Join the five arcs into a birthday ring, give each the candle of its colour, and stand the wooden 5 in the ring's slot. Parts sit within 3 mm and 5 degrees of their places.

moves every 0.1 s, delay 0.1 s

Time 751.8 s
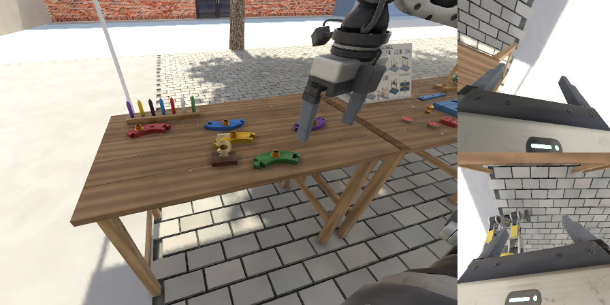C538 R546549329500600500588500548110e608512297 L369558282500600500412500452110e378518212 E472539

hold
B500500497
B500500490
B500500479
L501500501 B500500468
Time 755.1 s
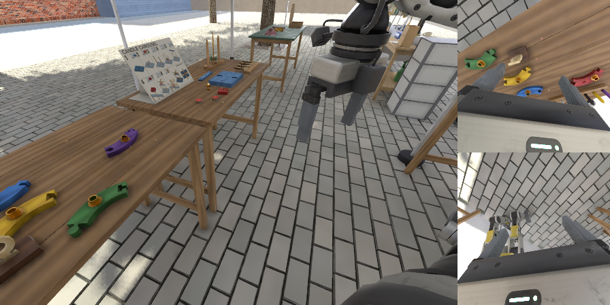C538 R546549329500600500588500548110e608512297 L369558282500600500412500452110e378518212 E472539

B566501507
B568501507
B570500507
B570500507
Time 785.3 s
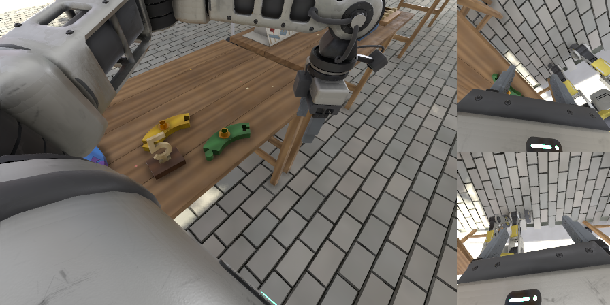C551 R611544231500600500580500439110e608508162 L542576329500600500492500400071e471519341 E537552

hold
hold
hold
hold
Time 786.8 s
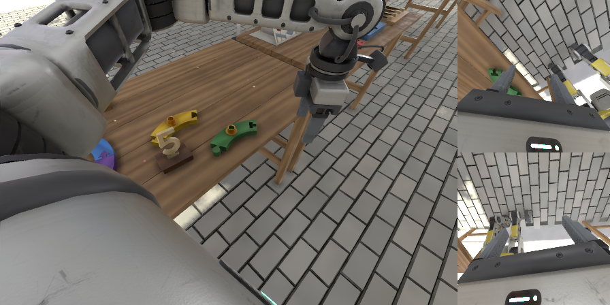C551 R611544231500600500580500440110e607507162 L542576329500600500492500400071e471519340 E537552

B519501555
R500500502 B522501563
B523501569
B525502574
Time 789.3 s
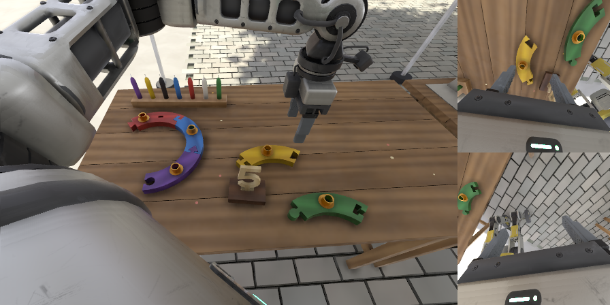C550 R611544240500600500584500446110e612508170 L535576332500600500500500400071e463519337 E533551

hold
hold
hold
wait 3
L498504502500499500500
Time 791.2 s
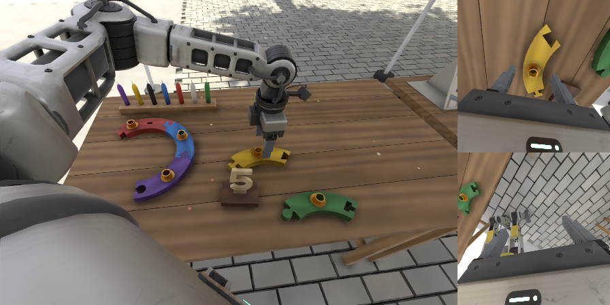C550 R610544242500600500585500448110e614508173 L524599341500600500512500401071e453530337 E531550

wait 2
L500506500
L500514500
L500524499
L500528500500499500500
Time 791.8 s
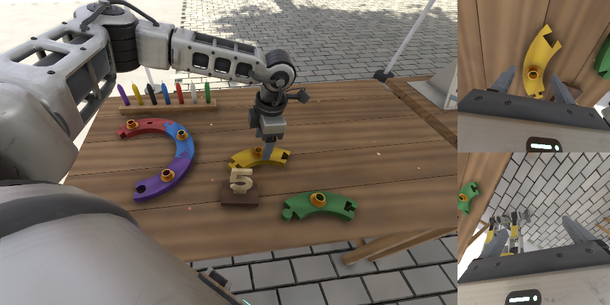C550 R610544242500600500585500448110e614508173 L524604341500600500512500401071e454533337 E531550

L500523500
L500515500
L500507500
hold
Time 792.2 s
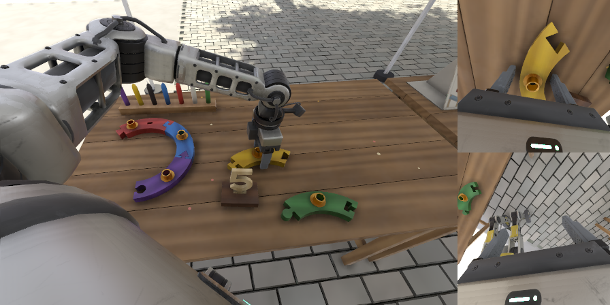C550 R610544242500600500585500448110e614508173 L524612340500600500513500401071e455536336 E531550

hold
L500500500500500500460
L500500500500500500460
L500500500500500500460
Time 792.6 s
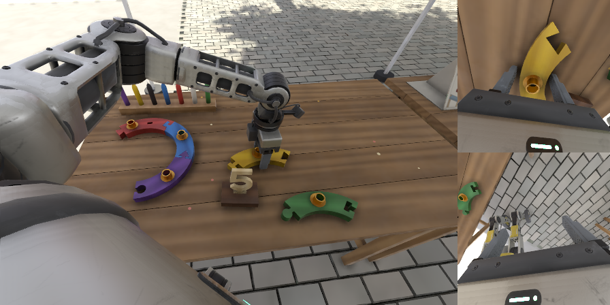C550 R610544242500600500585500448110e614508173 L524612340500600500513500401052e455536336 E531550

L500500500500500500490
L500500500500500500490
L500500500500500500490
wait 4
L500493500
L498486500
L489476501500497499500
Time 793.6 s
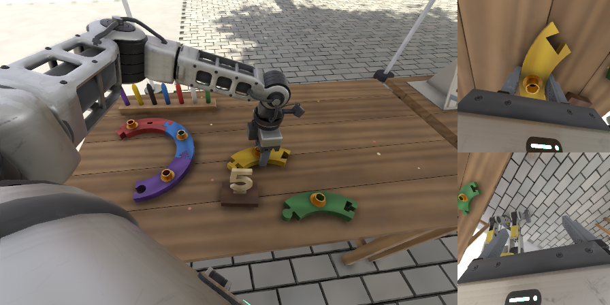C550 R610544242500600500585500448110e614508173 L524611340500600500513500401049e455536336 E531550

L476470502500492500500e473481500
L459473502500487500500
L445481503499483500500
L438489503499481500500
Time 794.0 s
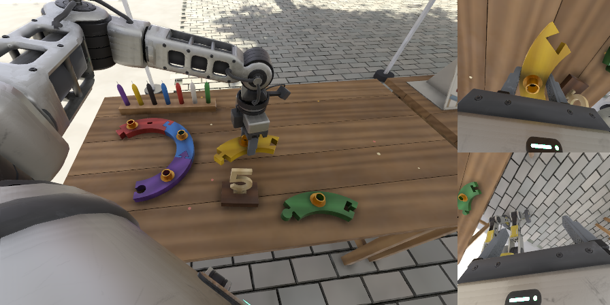C550 R610544242500600500585500448110e614508173 L510600341501600501526500404049e443530336 E531550

L436494504500480501500
L436498503500480501500
L436499504500480500500
L436499503499480500500
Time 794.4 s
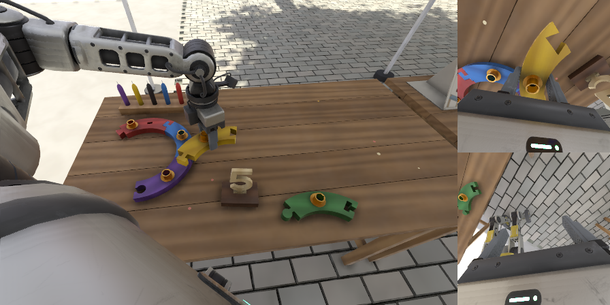C550 R610544242500600500585500448110e614508173 L480597343501600501557500417049e411529323 E531550

L436499503499480501500
L436499504500480501500
L436499504500480501500
L436499504500480500500
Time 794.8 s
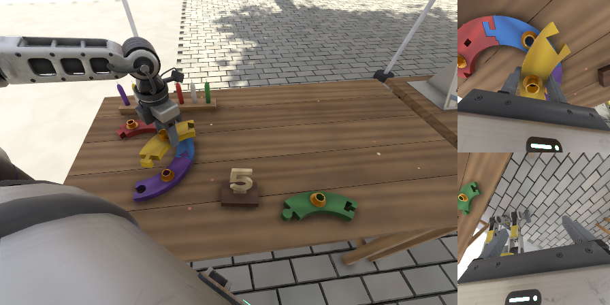C550 R610544242500600500585500448110e614508173 L452597344500600500578500438049e393529305 E531550

L436499504500480500500e476501457
L436500504500480500500e481503459
L438501504500481501500e486504465
L442504503500482501500
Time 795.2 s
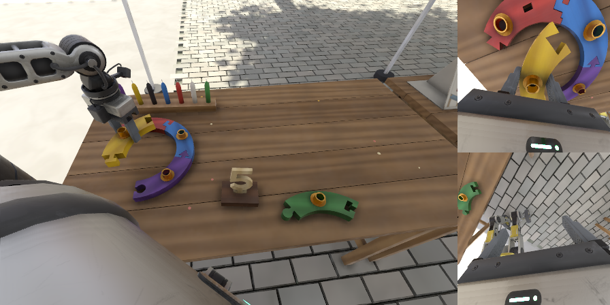C550 R610544242500600500585500448110e614508173 L428597346501600500592499460049e386529291 E531550

L448507503500484501500
L461510502500488500500
L475513502500492500500
L488513501
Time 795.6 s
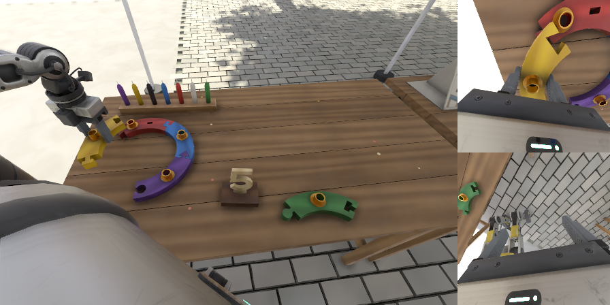C550 R610544242500600500585500448110e614508173 L408601347501600500598499481049e382529281 E531550

L496511500
L500506500
hold
hold
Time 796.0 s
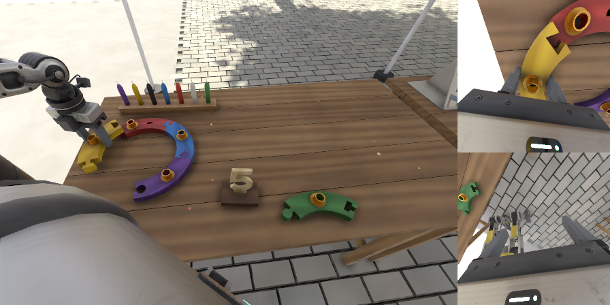C550 R610544242500600500585500448110e614508173 L407605347500600500598500482049e383529282 E531550

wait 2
L500503501500499500500
L500506501
L500507501
L500506501
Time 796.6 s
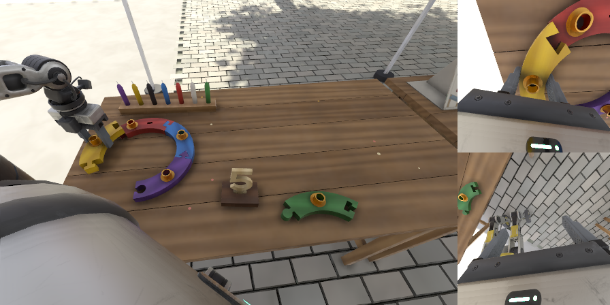C550 R610544242500600500585500448110e614508173 L407607347500600500599500483049e383529283 E531550

L500507500
L500508499
L500510499
L500511500e502504504
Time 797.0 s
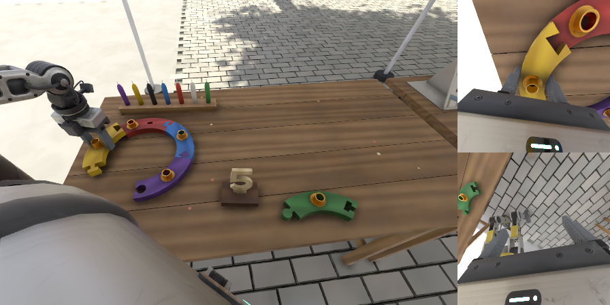C550 R610544242500600500585500448110e614508173 L406610347500600500599500483050e383529284 E531550

L500507501
L500504500
hold
L500502500
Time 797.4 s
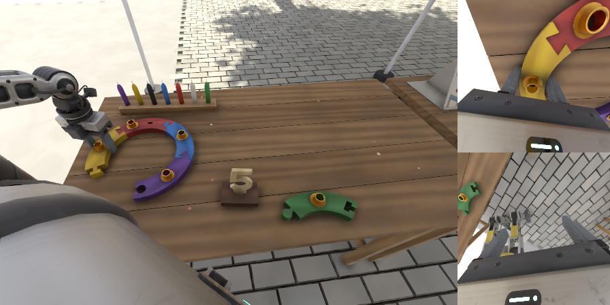C550 R610544242500600500585500448110e614508173 L407612347500600499599500483050e383530285 E531550

hold
hold
L500501500501500500516
hold
hold
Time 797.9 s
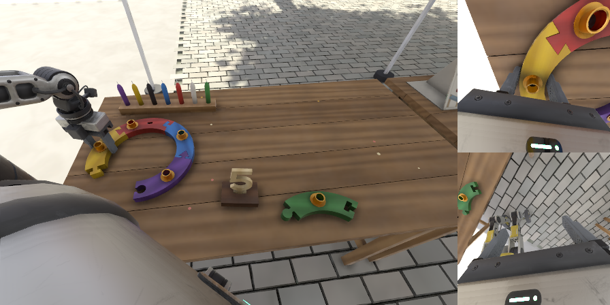C550 R610544242500600500585500448110e614508173 L407613347500600499598500483065e383530285 E531550

hold
hold
hold
L500494500
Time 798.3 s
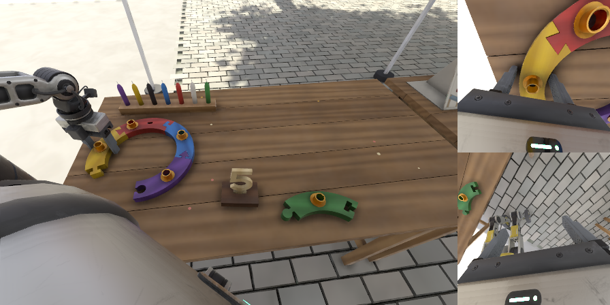C550 R610544242500600500585500448110e614508173 L407613347500600500599500483065e383530285 E531550

L500487500
L500477500
L502470499500501500506
L511466497500503500500
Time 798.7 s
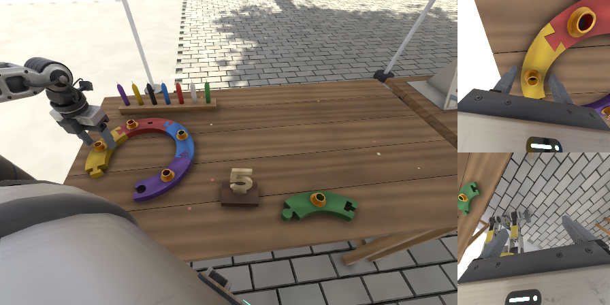C550 R610544242500600500585500448110e614508173 L407605347500600500598500483066e383530283 E531550

L523466493500506500500
L539470489500510500500e501503502
L550476486500514500500
L556483484500515500500
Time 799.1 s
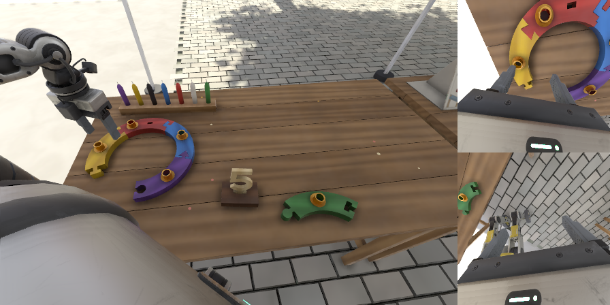C550 R610544242500600500585500448110e614508173 L422591343500600501595500469071e383530282 E531550

L557489483499516500500
L558491483499516500500
L559492483499516499500
L559493483500516499500
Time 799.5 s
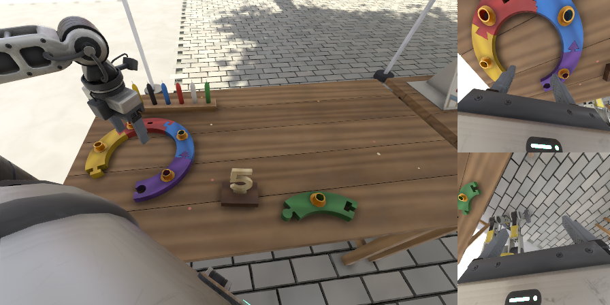C550 R610544242500600500585500448110e614508173 L444587337500600500587500450071e386529291 E531550

L558493483500516500500
L558493483500515500500
Re500500501 L558493483499515499500e539494546
L558493483499516499500
